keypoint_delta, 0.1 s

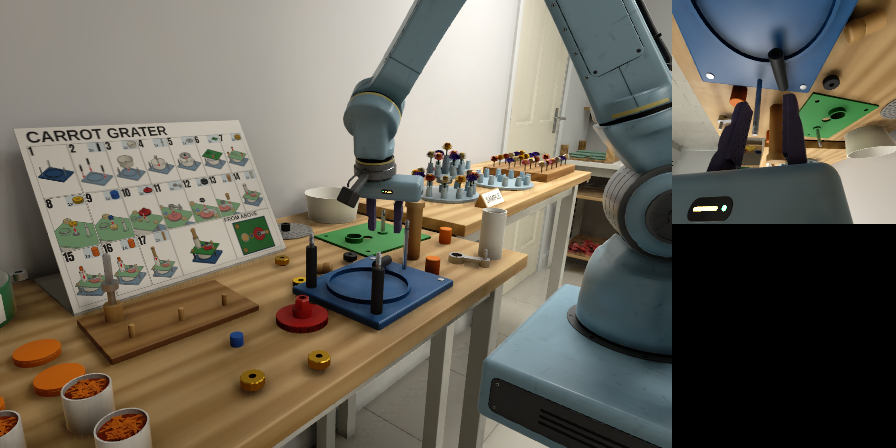R 73 217 760, 7 98 18, -95 1 31, 33. Camera 328, 0 28 96, 100 -2 0

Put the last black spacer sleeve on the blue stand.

R483525478510493523512492530
